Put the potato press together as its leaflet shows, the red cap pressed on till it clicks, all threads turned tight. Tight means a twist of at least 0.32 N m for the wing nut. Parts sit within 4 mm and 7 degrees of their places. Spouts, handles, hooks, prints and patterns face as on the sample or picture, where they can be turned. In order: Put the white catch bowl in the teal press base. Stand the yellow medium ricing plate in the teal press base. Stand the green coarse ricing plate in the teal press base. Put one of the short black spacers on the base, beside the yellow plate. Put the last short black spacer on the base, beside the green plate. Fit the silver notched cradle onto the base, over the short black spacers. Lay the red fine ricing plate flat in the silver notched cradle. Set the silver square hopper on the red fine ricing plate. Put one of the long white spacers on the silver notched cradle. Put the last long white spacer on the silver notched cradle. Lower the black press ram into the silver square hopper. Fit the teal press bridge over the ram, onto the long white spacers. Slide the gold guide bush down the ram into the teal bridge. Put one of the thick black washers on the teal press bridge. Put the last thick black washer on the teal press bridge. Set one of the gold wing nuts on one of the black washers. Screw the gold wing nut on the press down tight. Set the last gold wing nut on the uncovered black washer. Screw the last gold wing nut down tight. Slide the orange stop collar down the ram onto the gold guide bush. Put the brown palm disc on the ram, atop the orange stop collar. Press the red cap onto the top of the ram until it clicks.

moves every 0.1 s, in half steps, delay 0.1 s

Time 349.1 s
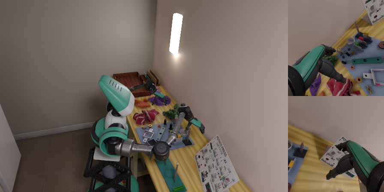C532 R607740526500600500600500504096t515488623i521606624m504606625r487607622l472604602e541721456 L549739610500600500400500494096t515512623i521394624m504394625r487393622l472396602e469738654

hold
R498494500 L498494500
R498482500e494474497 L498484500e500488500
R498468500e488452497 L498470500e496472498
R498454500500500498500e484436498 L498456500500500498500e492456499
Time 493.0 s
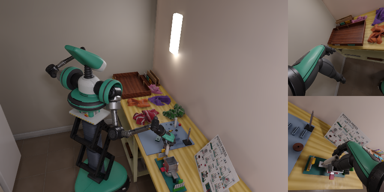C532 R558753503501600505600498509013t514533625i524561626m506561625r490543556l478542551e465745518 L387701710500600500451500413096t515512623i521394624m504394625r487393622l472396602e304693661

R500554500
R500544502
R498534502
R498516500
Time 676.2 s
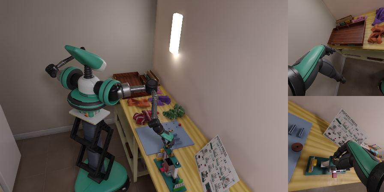C532 R557752503502600500600498491004t513538624i520551624m504562625r487560623l472555610e526680581 L386701710500600500451500413096t515512623i521394624m504394625r487393622l472396602e304692661

R504504500500520500500t509528488i500495498
R504504498502516500500e496506514
R502504498502516500500
R502506498500516502500t511529487i500497499r501489495
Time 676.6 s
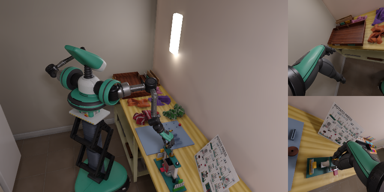C532 R558752503502600500597498478004t512537624i520550624m504562625r487561623l472555610e525680584 L386701710500600500451500413096t515512623i521394624m504394625r487393622l472396602e304692661

R504506498500516502500r501488495
R504504498502516500500r501489495
R504504498502516500500t511529487
R504506498500514500500t512529487
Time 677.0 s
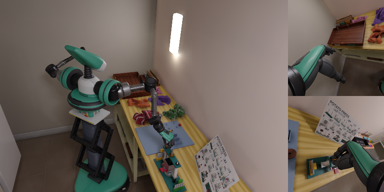C532 R558752503502600500595498468004t512537624i521550624m504562625r487562622l472555610e524679586 L386701710500600500451500413096t515512623i521394624m504394625r487393622l472396602e304692661

R504504498500514500500i500498499r501489495
R504504498500516500500
R504506498500516500500
R504504498500516500500t513530486m500491496r500490495
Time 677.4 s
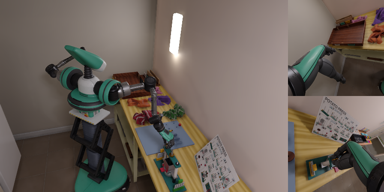C532 R558752503502600500592498461004t513537624i521550624m504562625r488562622l472555610e524679588 L386701710500600500451500413096t515512623i521394624m504394625r487393622l472396602e304692661

R504504498500516500500
R504504498500516500500r500491496
R506504499500514500500
R506504499500514500500r501492496
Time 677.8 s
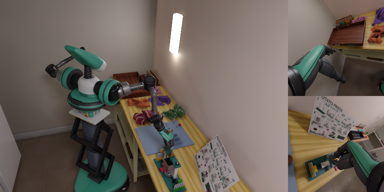C532 R559752503502600500587498451004t513537624i521550624m504562625r487562621l472555610e523678590 L386701710500600500451500413096t515512623i521394624m504394625r487393622l472396602e304692661

R506504499500518500500t513530486i500498499
R508504499500526500500
R508504499500534500500t512529486r500493497
R508504499500540500500i500498500
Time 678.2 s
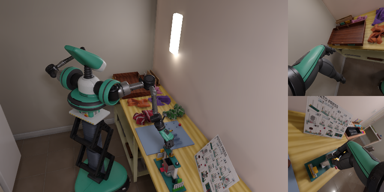C532 R559752503502600500579499439004t513537624i521551624m504563625r488564621l472555610e521676593 L386701710500600500451500413096t515512623i521394624m504394625r487393622l472396602e304692661

R508504497500540500500t514529486i500499500
R500502498500492500500
hold
Rt510526488i499493497m500489495
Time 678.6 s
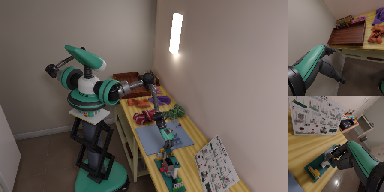C532 R559752503502600501571499430004t516539623i522553625m504563625r487561620l472555610e521675593 L386701710500600500451500413096t515512623i521394624m504394625r487393622l472396602e304692661

Ri499491496r500496499
R504500502
R504500502500504500500
R506500501500514500500
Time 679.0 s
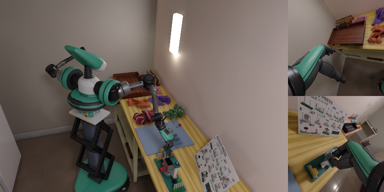C532 R559752502502600500575499434003t518540623i522554625m504562625r487560620l472555610e521676593 L386701710500600500451500413096t515512623i521394624m504394625r487393622l472396602e304692661

R508502501500524500500t506525488
R510502501500530500500
R510502501500528500500i499493498r501494498
R508502501500518500500
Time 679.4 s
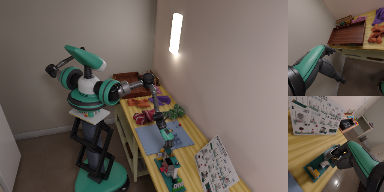C532 R560752502502600500563499423004t516539624i522552624m504563625r487562621l472555610e520674594 L386701710500600500451500413096t515512623i521394624m504394625r487393622l472396602e304692661

Rt509527487i499496499
hold
hold
Rt508526488r500493497
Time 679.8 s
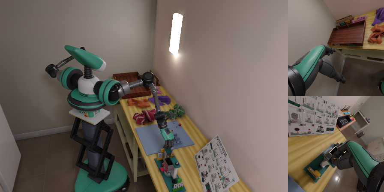C532 R560752502502600500560499420004t516538624i521552625m504563625r487563621l472555610e520673595 L386701710500600500451500413096t515512623i521394624m504394625r487393622l472396602e304692661

R502502500502490500500t504513495i500498499m500495498r500497499
R502500502502474500500t500499500i501500500m500499500r500500501
R500498502500468500500i500501500m500501500r500501500l500501500
R500496504500468498500t500498500i500501500m500502500r500503500l500502500
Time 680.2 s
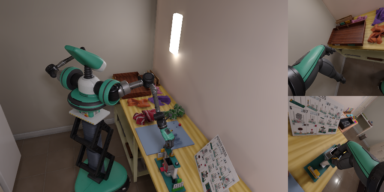C532 R560752503501600501567500426005t516538624i521553625m503563625r487562621l472555610e520674594 L386701710500600500451500413096t515512623i521394624m504394625r487393622l472396602e304692661

R498496504500480498500t500498500i499502500m500503500r500503500l500503500
Rt500497500i500503500m500503500r500504500l500504500
Rt500490500i500514500m500508500r500509500l500511500
Ri500514499r500507500
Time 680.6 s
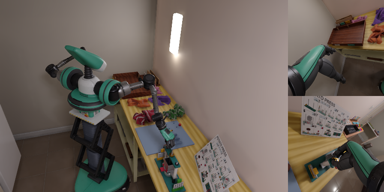C532 R560752503502600501578499437013t515534624i521557626m503567625r487567621l472559610e521676593 L387701710500600500451500413096t515512623i521394624m504394625r487393622l472396602e304692661

Rt500493500i500509499m500503500r500503500l501508500
Ri500502500m501498500r500499500l501505500
Rm501496500r500497500
Rm500497500
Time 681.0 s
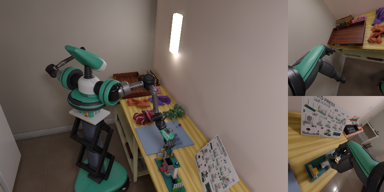C532 R560752503502600501578499437029t515526624i521569625m504571625r487571621l473570610e521676593 L387701710500600500451500413096t515512623i521394624m504394625r487393622l472396602e304692661

R500486500
R500460500
R501436510t500499500i500501500m500501500l500501500
R505422527500504502500r500501501e472458533
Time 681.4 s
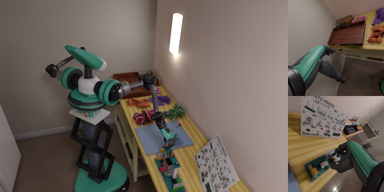C532 R560748503502600501578499437028t515526624i521569625m504568625r487569621l473571610e521675594 L387701710500600500451500413096t515512623i521394624m504394625r487393622l472396602e304692661

R510446552500508502500
R515498578500512500500
R519540593500516500500
R521556595500516500500
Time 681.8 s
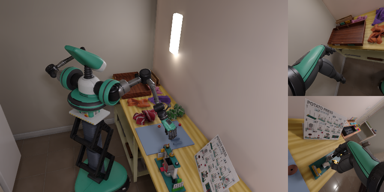C532 R563740516502600501573499432030t515525624i521570625m504569625r487570622l473571610e510671607 L386701710500600500451500413096t515512623i521394624m504394625r487393622l472396602e304692661

R521558595500514500500
R521558593500514500500
R519558593502514500500e464514532
R519558595502514500500
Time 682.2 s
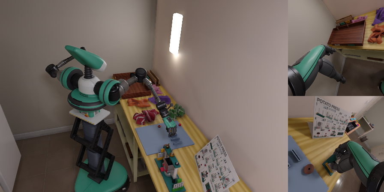C532 R567751534502600501566499425030t515525624i521570625m504569625r487570622l473571610e503674615 L387701710500600500451500413096t515512623i521394624m504394625r487393622l472396602e304692661

R519558595500516500500e467530528
R521558593500516500500e473532523
R521556595502516500500e480532516
R521558595502514500500e478544516
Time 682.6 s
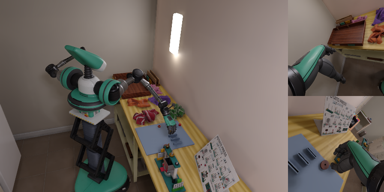C532 R572765557501600501556500417030t515525624i521570625m504569625r487570622l473571610e495682622 L386701710500600500451500413096t515512623i521394624m504394625r487393622l472396602e304693661

R521554593500514500500e481542512
R519558593500516500500e489540505
R517560593502516498500e500536498
R520558591502516498500e511534491
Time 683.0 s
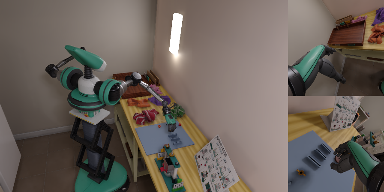C532 R576776575501600501548501412030t515525624i521570625m504569625r487570622l473571610e492689624 L386701710500600500451500413096t515512623i521394624m504394625r487393622l472396602e304692661

R519556583500514500500e512542487
R516552568500512500500
R510548552502508500500
R506542531502506498500
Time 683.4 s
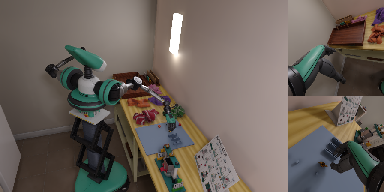C532 R580788593501600501539500408030t515525624i521570625m504569625r487570622l473571610e494698621 L387701710500600500451500413096t515512623i521394624m504394625r487393622l472396602e304692661

R504530515
R501514506
hold
hold
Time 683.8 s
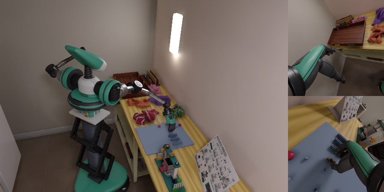C532 R581794597502600501537501407030t515525624i521570625m504569625r487570622l473571610e495705619 L387701710500600500451500413096t515512623i521394624m504394625r487393622l472396602e304692661

hold
hold
Re496508500
R500500498e484528500
R500500498e478546497
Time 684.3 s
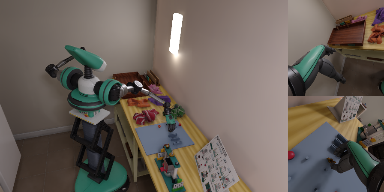C532 R581794597502600502537501407030t515525624i521570625m504569625r487570622l473571610e495705619 L386701710500600500451500413096t515512623i521394624m504394625r487393622l472396602e304692661

R500500498e477554493
R500498498500500500500e477554487
Re480556484
R500500498e482556478
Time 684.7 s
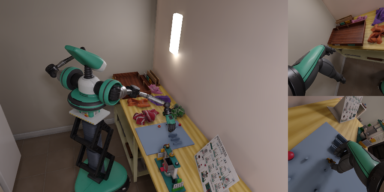C532 R581794597501600501537501407030t515525624i521570625m504569625r487570622l473571610e490716618 L386701710500600500451500413096t515512623i521394624m504394625r487393622l472396602e304692661

R502500498e487556472
R502498498500502500500e490552467
Re492552463
Re495548459
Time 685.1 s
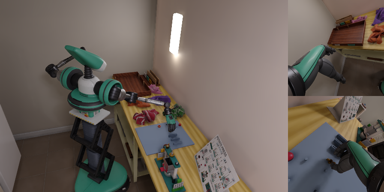C532 R581794597501600501537500407030t515525624i521570625m504569625r487570622l473571610e487730610 L386701710500600500451500413096t515512623i521394624m504394625r487393622l472396602e304692661

R502498498e499546454
R502498498502500498500e504542450
R502498498e506538446
Re512532445
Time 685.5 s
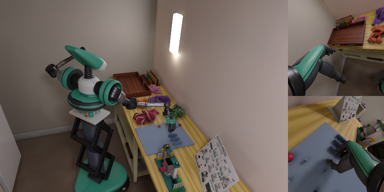C532 R581794597502600501537500407030t515525624i521570625m504569625r487570622l473571610e487739599 L386701710500600500451500413096t515512623i521394624m504394625r487393622l472396602e304692661

R502498500e517528442
Re518522448
hold
hold
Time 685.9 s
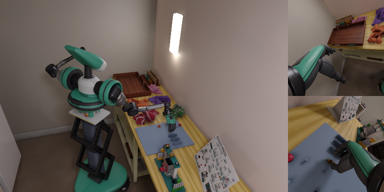C532 R581794597502600501537500407030t515525624i521570625m504569625r487570622l473571610e489743591 L386701710500600500451500413096t515512623i521394624m504394625r487393622l472396602e304692661

hold
hold
R498516504500496502500
R495532506500494502500
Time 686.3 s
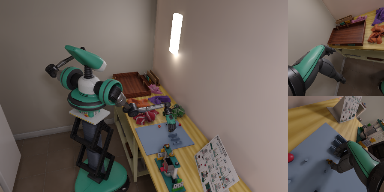C532 R581794597501600501537501407030t515525624i521570625m504569625r487570622l473571610e490744590 L386701710500600500451500413096t515512623i521394624m504394625r487393622l472396602e304692661

R498536504
R500528502
R500516500
hold
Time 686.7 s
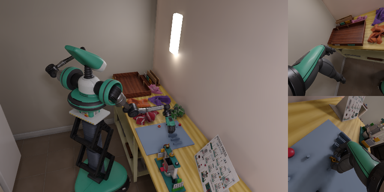C532 R580801598500600501539501408030t515525624i521570625m504569625r487570622l473571610e490744589 L387701710500600500451500413096t515512623i521394624m504394625r487393622l472396602e304692661

hold
Rt500502500i500497500m500497500r500496500l500498500
Rt500504500i500495500m500495500r500494500l500496500
Ri500495500m500495500r500494500l500496500
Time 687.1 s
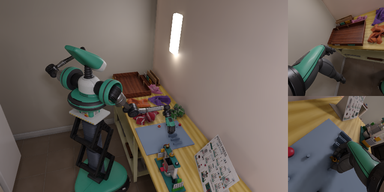C532 R580802598500600501539501408027t515526624i521568625m504568625r487568622l473570610e490744589 L386701710500600500451500413096t515512623i521394624m504394625r487393622l472396602e304692661

Rt500503500i500495500m500495500r500494500l500495500
Rt500503500i500495500m500495500r500494500l500494500
Rt500503500i500495500m500495500r500494499l500494499
Rt500503500i500495500m500495500r500494499l500494499
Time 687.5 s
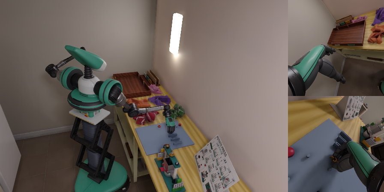C532 R580802598500600501539501408015t515530624i521561625m504560625r487559622l473562609e490744589 L386701710500600500451500413096t515512623i521394624m504394625r487393622l472396602e304692661

Rt500503500i500495500m500495500r500494500l500495500
Rt500499500m500495500r500495500l500496500
Rt500502499i500498499m500499499l500496500
Rt501508498i500497499l500497500
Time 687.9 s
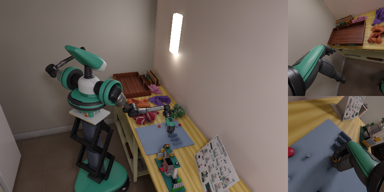C532 R580801598501600501539501408013t515529624i521557626m504556626r487553622l472557609e490744589 L386701710500600500451500413096t515512623i521394624m504394625r487393622l472396602e304692661

Rt501513497i499496499m500500499
Rt501512497i499495498m500498499
Rt500511497i499493497m500496498r501498499l500498500
Rm501495498
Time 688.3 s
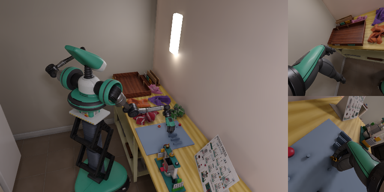C532 R580801598500600501539501408010t516532624i521558625m503558625r487553621l472554609e490744589 L386701710500600500451500413096t515512623i521394624m504394625r487393622l472396602e304692661

hold
Ri500493498r500499500
R500494500
R500472500
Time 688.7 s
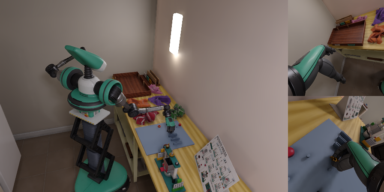C532 R580801598500600501539501408010t516532624i521557625m504557625r487553622l472553609e490744589 L387701710500600500451500413096t515512623i521394624m504394625r487393622l472396602e304692661

R499446494500498500500
R498434466500488500500
R495436437500478500500
R494442413500472500500e471538440
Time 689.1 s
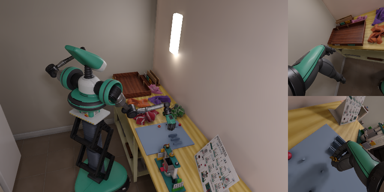C532 R580791594501600501545501411010t515532624i521557625m504557625r487553622l472553609e487746588 L387701710500600500451500413096t515512623i521394624m504394625r487393622l472396602e304692661

R493448403500470500500e480538413
R494450397500468500500e488532392
R496450399500466500500e490520392
R495450401500468500500e488512410
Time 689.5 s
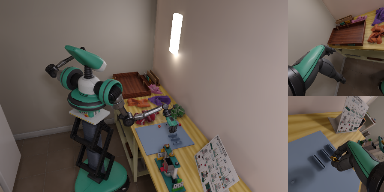C532 R578778571500600502567501426010t515532624i521557625m504557625r487553622l472553609e482754565 L387701709500600500451500413096t515512623i521394624m504394625r487393622l472396602e304692661

R493450401500468500500e486506426
R494450399500468500500i499494498m500496499r500498499e486502432
R494450399500468500500
R494452399498468500500
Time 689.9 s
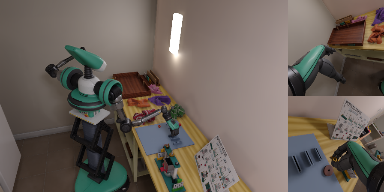C532 R577769552500600502581501441010t515532624i521557626m504557625r487552621l472553609e479755554 L386701710500600500451500413096t515512623i521394624m504394625r487393622l472396602e304692661

R494452399498468500500
R494450399500466500500
R494452399500466500500
R493452401500468500500
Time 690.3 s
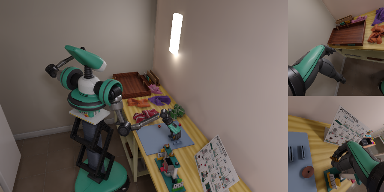C532 R575759530500600502593501463010t516532624i521557626m504557626r487552621l472553609e478753541 L387701710500600500451500413096t515512623i521394624m504394625r487393622l472396602e304692661

R493452401500468500500
R492452398498468500500
R492452398498468500500
R493452401500468500500
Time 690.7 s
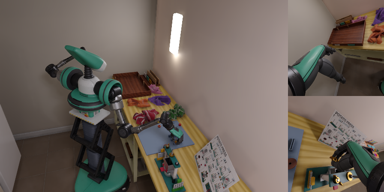C532 R574749509500600501599500487010t516532624i521557626m504557626r487552621l472553609e481747529 L387701710500600500451500413096t515512623i521394624m504394625r487393622l472396602e304692661

R493452401500468500500
R494452399498468500500
R494454399498468500500
R492466396498466500500
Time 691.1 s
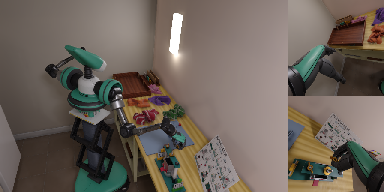C532 R572739487500600501599500511010t516532624i521557626m504557626r487552621l472553609e487737517 L387701710500600500451500413096t515512623i521394624m504394625r487393622l472396602e304692661

R493484403498468500500
R494518427500476500500
R497548453500486500500
R499556478498494500500
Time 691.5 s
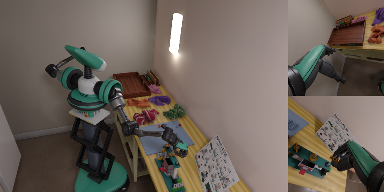C532 R571739469500600502595499531010t516532624i521557626m504557626r487552621l472553609e491723508 L386701709500600500451500413096t515512623i521394624m504394625r487393622l472396602e304692661

R499546494
R498526500
R500508500
hold
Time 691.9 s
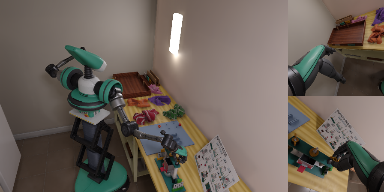C532 R571747467500600501595500533010t516532624i521557626m504557626r487552621l472553609e490725508 L387701710500600500451500413096t515512623i521394624m504394625r487393622l472396602e304692661

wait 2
R500502502
R498506502502498502500
R496510500
R498510500
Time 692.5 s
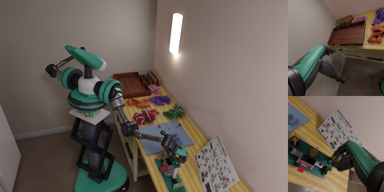C532 R571748467499600502594500533010t516532624i521557626m504557626r487552621l472553609e490725508 L387701710500600500451500413096t515512623i521394624m504394625r487393622l472396602e304692661

R498512500
R498512500
R500512502
R500510502
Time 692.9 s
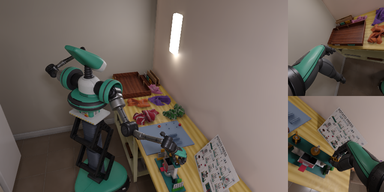C532 R570750467499600502594500533010t516532624i521557626m504557626r487552621l472553609e490726508 L386701710500600500451500413096t515512623i521394624m504394625r487393622l472396602e304692661

R500510500
R500512500
R500512500
R500498500
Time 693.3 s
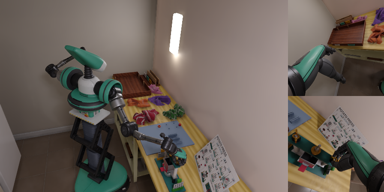C532 R571752467499600502594500533010t516532624i521557625m504557626r487552621l472553609e490726509 L387701710500600500451500413096t515512623i521394624m504394625r487393622l472396602e304692661

R500498500
hold
hold
hold
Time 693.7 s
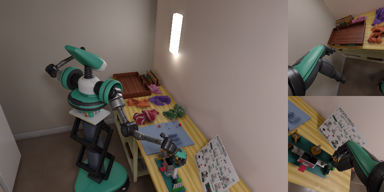C532 R571752467499600502594500533010t516532624i521557625m504557626r487552621l472553609e490726508 L386701710500600500451500413096t515512623i521394624m504394625r487393622l472396602e304692661

hold
Rt499509497i500495498
Rt500504499i500498499m500499499r500499500
Rt500499500i500501500m500501500r500501500
Rt500499500i500501500l500501500
Rt500499500i500502500m500502500r500502500l500503500
Rt500498500i500502500m500503500r500503500l500504500
Rt500496500i500505500m500505500r500505500l500506500
Rt500491500i500511500m500511500r500511500l499513500
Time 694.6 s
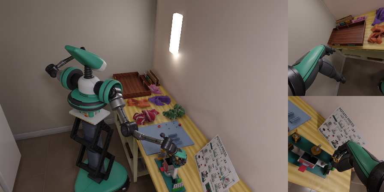C532 R571752467499600502594500533016t515529624i521560625m504560626r487555621l472556609e490726508 L386701710500600500451500413096t515512623i521394624m504394625r487393622l472396602e304692661

Rt500487500i500515500m500515500r501516500l499516501
Rt500491500l500516500
Rt500497500r500511500l501511500
hold
